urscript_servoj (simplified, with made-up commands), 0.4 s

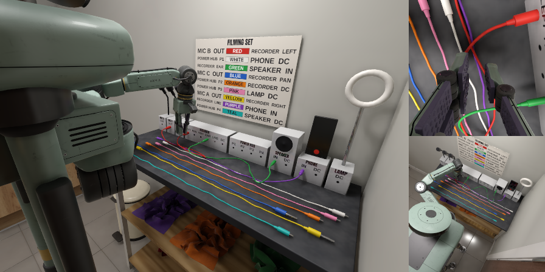R joints -76 110 78 104 -106 -100 -106, 661 194 938, 0 13 -99, 97 -25 -3, 19. Torso joints 584. Base. Camera 59 -414 1252, 73 58 -37, 63 -78 3
servoj([-1.3323, 1.9153, 1.3643, 1.8198, -1.8450, -1.7409, -1.8441])
rq_move(214)
set_torso([0.584])
set_base([0.000, 0.000, 0.0000])

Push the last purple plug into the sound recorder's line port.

servoj([-1.4358, 1.8752, 1.4108, 1.6886, -1.7842, -1.7257, -1.8364])
set_base([0.000, 0.000, 0.0001])
